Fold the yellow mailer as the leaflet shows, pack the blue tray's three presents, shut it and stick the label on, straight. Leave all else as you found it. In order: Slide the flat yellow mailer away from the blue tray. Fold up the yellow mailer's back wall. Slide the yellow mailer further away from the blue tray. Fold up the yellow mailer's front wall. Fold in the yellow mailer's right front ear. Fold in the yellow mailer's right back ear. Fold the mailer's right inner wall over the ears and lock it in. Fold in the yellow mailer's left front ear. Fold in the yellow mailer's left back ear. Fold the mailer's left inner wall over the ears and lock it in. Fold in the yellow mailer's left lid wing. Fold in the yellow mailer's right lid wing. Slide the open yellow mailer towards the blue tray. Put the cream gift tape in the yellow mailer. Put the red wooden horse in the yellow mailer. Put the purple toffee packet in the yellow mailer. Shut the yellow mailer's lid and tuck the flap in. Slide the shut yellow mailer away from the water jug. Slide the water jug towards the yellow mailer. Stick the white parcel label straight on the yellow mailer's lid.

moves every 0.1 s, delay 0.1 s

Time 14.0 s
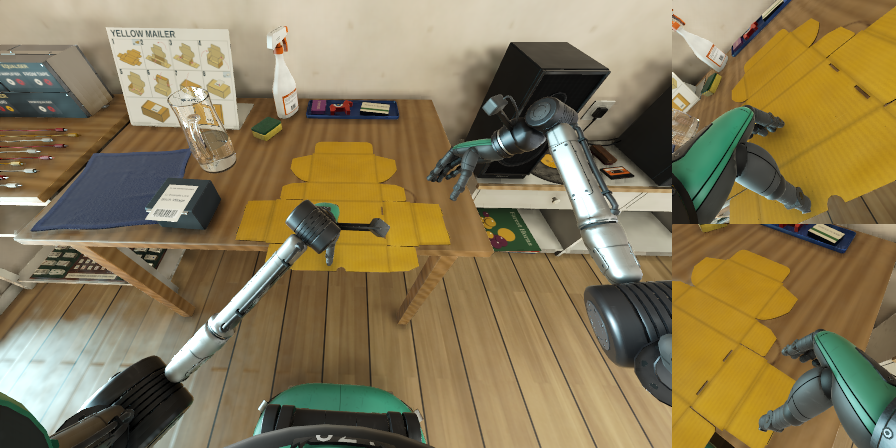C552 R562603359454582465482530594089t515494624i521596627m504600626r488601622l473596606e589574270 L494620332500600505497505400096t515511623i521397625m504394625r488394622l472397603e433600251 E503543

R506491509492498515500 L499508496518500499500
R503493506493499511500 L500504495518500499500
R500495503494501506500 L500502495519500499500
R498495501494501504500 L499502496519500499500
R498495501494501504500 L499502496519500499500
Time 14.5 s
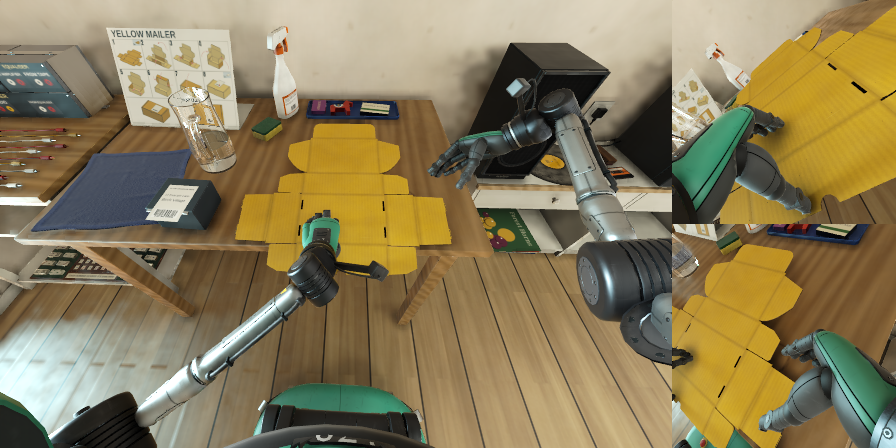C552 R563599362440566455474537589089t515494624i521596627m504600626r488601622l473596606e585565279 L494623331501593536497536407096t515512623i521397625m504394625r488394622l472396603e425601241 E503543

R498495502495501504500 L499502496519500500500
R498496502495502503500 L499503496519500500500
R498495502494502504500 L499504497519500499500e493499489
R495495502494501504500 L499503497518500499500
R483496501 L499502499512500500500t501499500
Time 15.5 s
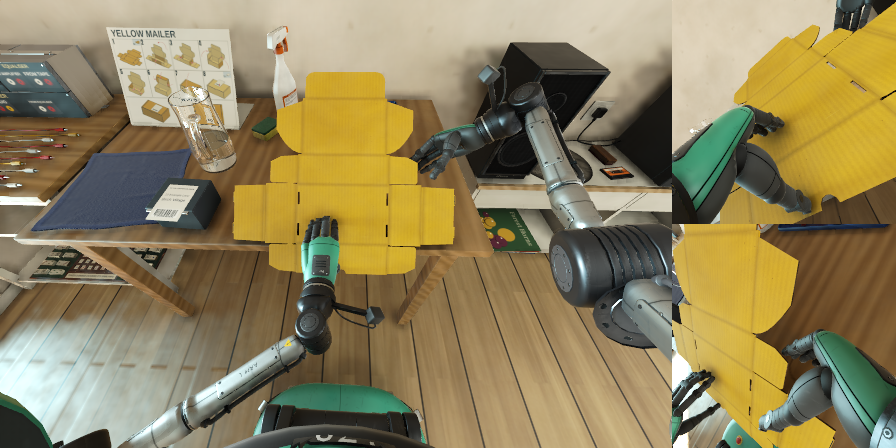C552 R545595363434555449472545585089t515494624i521596627m504600626r488601622l473596606e578564283 L494623329502572569497569428096t515512623i521397625m504394625r488394622l472396603e420600231 E503543

R466494496 L500501502498500500500
R473490493501500501500 L500501503494500500500t500497500
R484493495 L500500504491500500500
R494499499502500501500i501504498 L500501504488500501500t500496501
R499509504i501505497 L500502505485500501500m502502501
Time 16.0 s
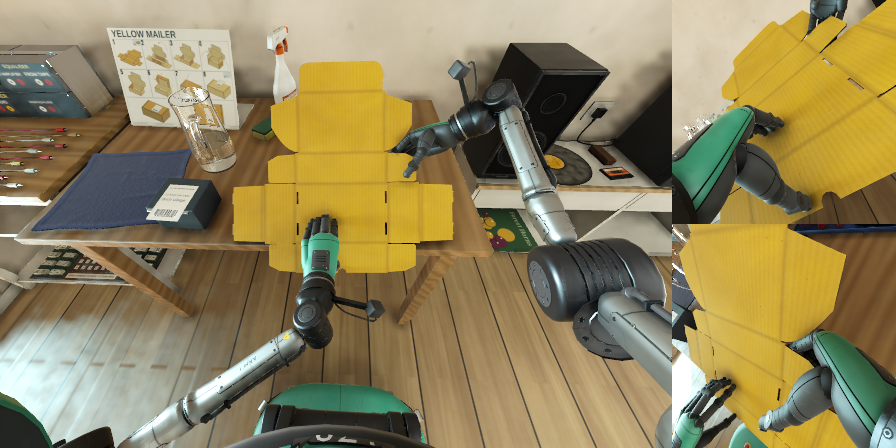C552 R532592361433555450473544586089t515494624i520597627m504600626r488601622l473596606e574570282 L494623330502578563498563422096t516510623i521397625m503393624r488394622l472396603e421601232 E503543

R500516508501500501500 L500502506482500501500
R500520510i502503497 L500503506481501501500
R500520509502500500500i502501498 L500504506481501501500m502503502
R500520508i502498500 L500505505481501501500m503503502
R501520507502500500500i502497501 L501505505479501501500t499499500m503503502e510499522
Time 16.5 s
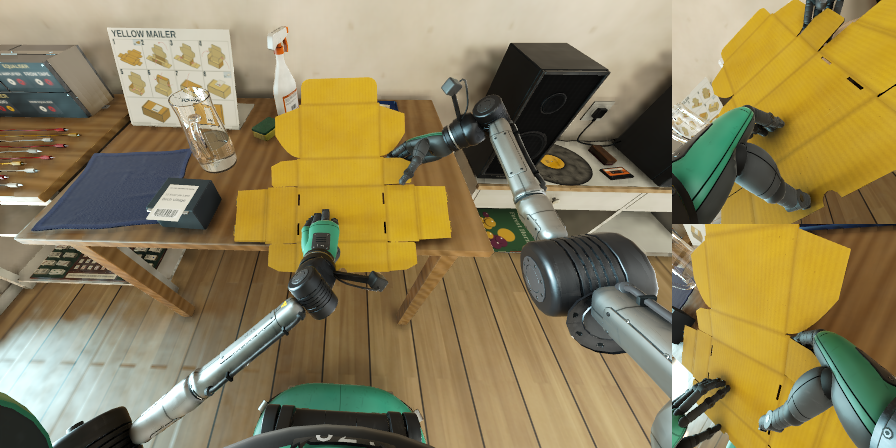C552 R532600365433556451473542586093t515494624i521605622m504600626r488601622l473596606e572569283 L494622331501592540497540408096t516508623i521397625m503393624r488394622l472396603e425601237 E503543

R501521506502499501500i502495502 L501505505477501501500m503504502e513498526
R500521504i502494503 L500505506475501501500t499500500
R499519503502500500500i502494503 L501506505475501501500t500503500m503503502
R499515501503500500500i502493503 L501506503478501501500t500504500e513495528
R499509500i502493503 L501506500485501500500m502502503e506495520
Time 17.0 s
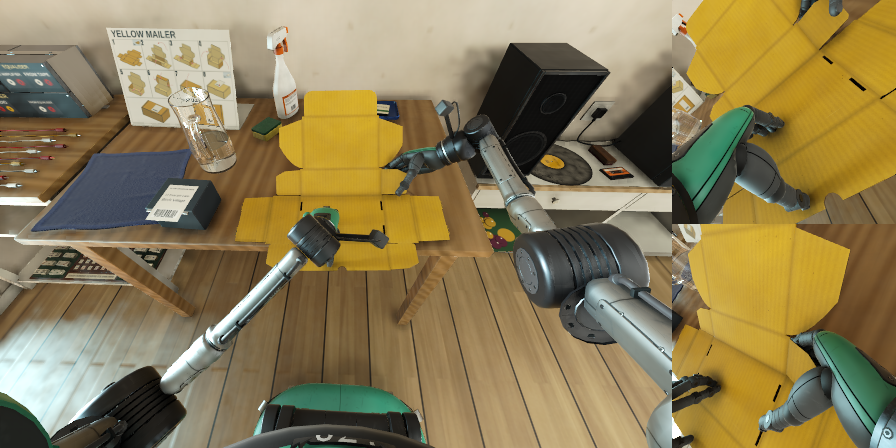C552 R532611367432556452473541587092t515494624i520603624m504600626r488601622l473597606e569567285 L494622332500600506497506400096t515509623i521397625m504395625r488394622l472396603e432601248 E503543

L501506498491501500500
L501506498
hold
Ri503495501
Lm502503501
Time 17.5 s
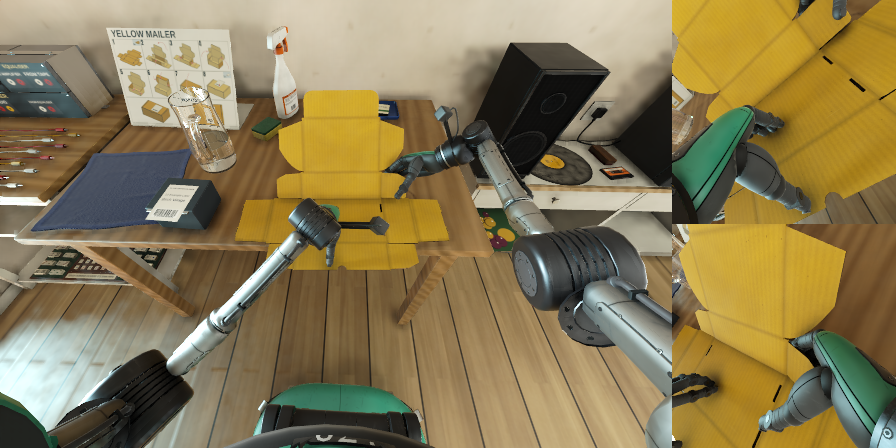C552 R532613367432556453473540588091t515494624i520600626m504600626r488601622l473597606e569568285 L494621333500600499497499400096t515511623i521397625m504394626r488394622l472396603e433599254 E503543

L501510497497501500500
L501512497498501500500m502503500
Ri502497501 L500513497
L500512498
L501512498m503504502
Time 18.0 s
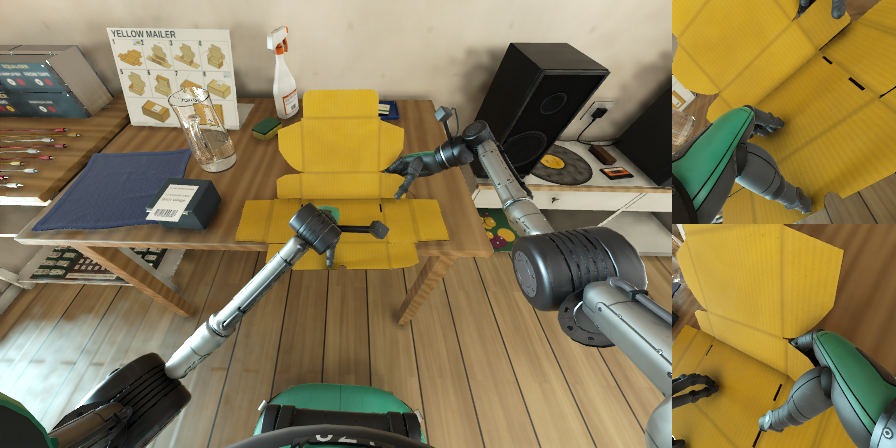C552 R532613367432556453473540588091t515494624i521600626m504600626r488601622l473597606e569568285 L494622333500600502497502400096t515511623i521397625m504394624r488394622l472396603e432600253 E503543

L501513497
hold
R499497501501499500500i502496501
hold
hold
R502494496509498503500 L501514497m503504503r500499500
